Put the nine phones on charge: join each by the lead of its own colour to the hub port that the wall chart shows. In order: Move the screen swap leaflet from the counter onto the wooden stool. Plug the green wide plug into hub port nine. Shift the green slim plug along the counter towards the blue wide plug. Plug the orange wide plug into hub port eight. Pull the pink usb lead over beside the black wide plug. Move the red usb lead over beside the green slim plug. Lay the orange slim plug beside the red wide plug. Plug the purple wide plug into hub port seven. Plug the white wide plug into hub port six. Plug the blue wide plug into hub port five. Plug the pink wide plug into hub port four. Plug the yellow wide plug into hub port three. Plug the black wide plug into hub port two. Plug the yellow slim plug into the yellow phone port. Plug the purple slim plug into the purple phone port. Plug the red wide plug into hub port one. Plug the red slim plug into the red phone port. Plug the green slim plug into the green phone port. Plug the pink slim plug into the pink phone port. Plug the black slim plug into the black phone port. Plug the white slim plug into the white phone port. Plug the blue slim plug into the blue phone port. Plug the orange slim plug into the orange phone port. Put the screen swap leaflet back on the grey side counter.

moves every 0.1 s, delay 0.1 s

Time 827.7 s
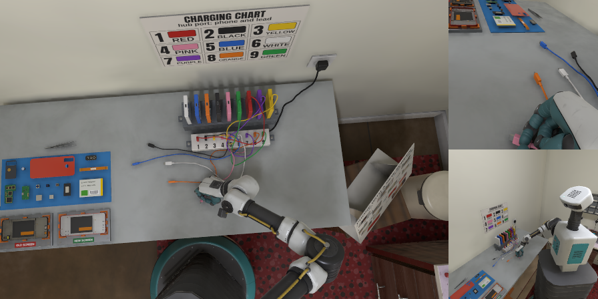C580 R479816257477589461417502555000t518537605i519551607m507544574r490540565l479539559e561731216

R495502502t500504500
R496503502500500500500t500505500
R496504502t500505500
R495504502t500502499i500497499m500500499r500500499l500500499
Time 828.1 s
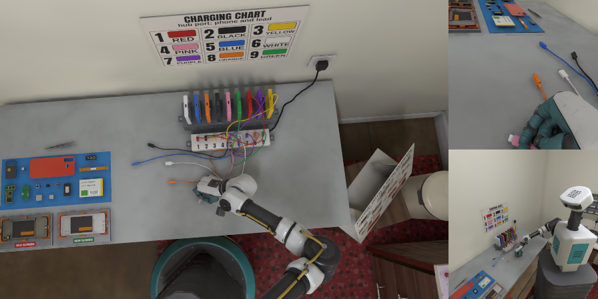C580 R478816258476589461417502555000t517540607i519552608m507544574r490540566l479539560e559734215

R495503501i501496498m500500497r500500497l500500497
R496503501t501504497i501494497
R498503501t502509494i502491494m500500497r500500497
Rt502513491i502489492m500500497r500500497l501501498
